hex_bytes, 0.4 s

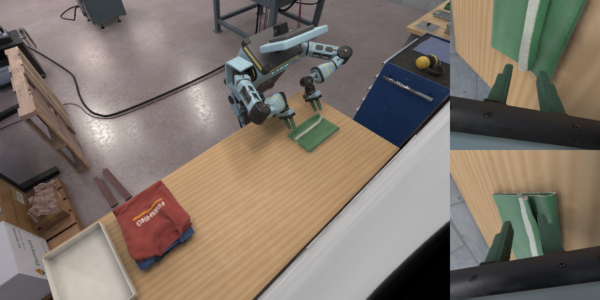R 408 1127 1031, 44 72 -54, -45 70 56, 36. L 619 1129 1201, 44 72 -54, -45 70 56, 35. Base. Camera 1207, -2 80 60, 100 3 0

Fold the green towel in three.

7ED7EF8047328087F56B28107EF80C73B80A7F86C5800800800
